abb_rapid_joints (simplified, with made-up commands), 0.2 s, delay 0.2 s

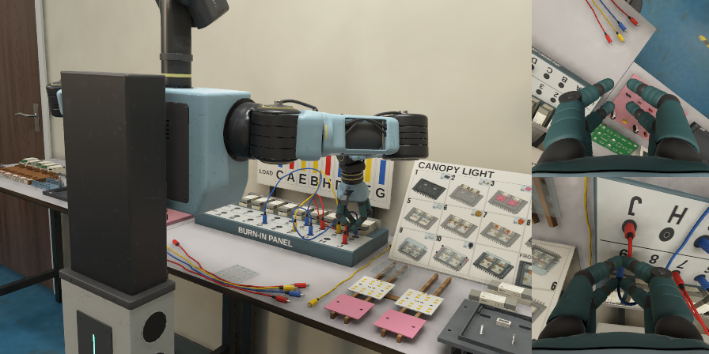R joints 89 41 -104 92 78 -68 -46, 555 -185 90, 23 -1 -97, -18 98 -5, 0, tips 19 -3 130, 19 7 131, -19 6 130, -19 -10 132. L joints 114 83 -104 114 108 -102 -22, 363 347 235, -17 -12 -98, -57 82 0, 16, tips 19 16 131, 19 -16 131, -19 -16 131, -19 16 131. Torso joints 701. Base. Camera -658 -723 504, 80 56 -22, 58 -82 3
T_ROB_R: MoveAbsJ [89.1,40.9,-103.5,91.6,77.6,-68.3,-46.1], v10, fine, tool0;
T_ROB_R: g_MoveTo 0.0;
T_ROB_R: Set_thumb [18.6,-2.6,130.5];
T_ROB_R: Set_index [18.6,6.7,131.2];
T_ROB_R: Set_middle [-18.6,5.6,130.3];
T_ROB_R: Set_ring [-18.6,-9.9,131.9];
T_ROB_L: MoveAbsJ [113.8,83.4,-103.9,114.5,107.9,-102.4,-21.9], v10, fine, tool0;
T_ROB_L: g_MoveTo 15.8;
T_ROB_L: Set_thumb [18.6,15.9,131.0];
T_ROB_L: Set_index [18.6,-16.1,131.0];
T_ROB_L: Set_middle [-18.6,-16.0,130.8];
T_ROB_L: Set_ring [-18.6,15.9,130.8];
Set_torso [701.4];
Set_base [0.0,0.0,0.0];

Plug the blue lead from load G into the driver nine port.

T_ROB_R: MoveAbsJ [88.3,40.4,-103.8,90.9,77.0,-67.5,-46.0], v20, fine, tool0;
T_ROB_R: Set_thumb [18.6,20.9,115.3];
T_ROB_R: Set_index [18.6,-28.8,105.3];
T_ROB_R: Set_middle [-18.6,-28.0,106.0];
T_ROB_R: Set_ring [-18.6,27.4,105.1];
T_ROB_L: MoveAbsJ [113.8,83.2,-103.9,114.2,108.0,-102.3,-21.9], v10, fine, tool0;
T_ROB_L: g_MoveTo 15.7;
T_ROB_L: Set_thumb [18.5,16.2,131.4];
T_ROB_L: Set_index [18.6,-15.7,131.2];
T_ROB_L: Set_middle [-18.6,-16.7,130.8];
T_ROB_L: Set_ring [-18.6,15.8,130.8];
Set_base [0.0,0.1,0.0];
